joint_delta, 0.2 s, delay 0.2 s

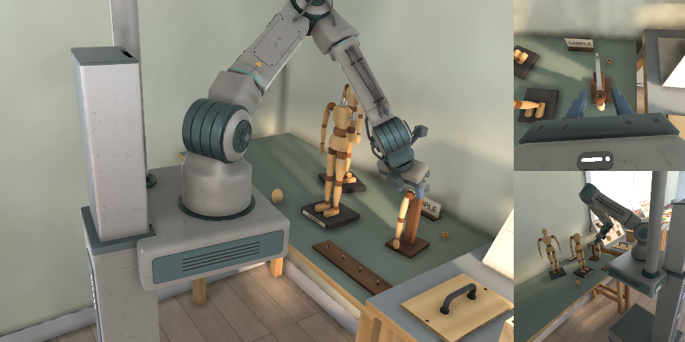R joints -34 53 -57 129 120 57 -124, 567 -48 189, 59 17 -79, 29 -96 0, 47. Torso joints 582. Base. Camera -262 -812 703, 41 81 -41, 90 -44 4

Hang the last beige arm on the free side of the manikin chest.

R504513510491513500499500
